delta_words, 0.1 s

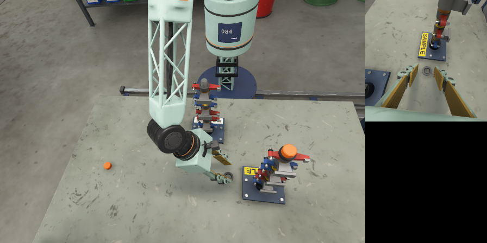R 56 765 245, 50 87 -5, -14 2 -99, 58. Camera 837, -12 84 53, 99 14 0

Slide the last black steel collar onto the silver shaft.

R right 12 down 22 near 5 tipnear 1
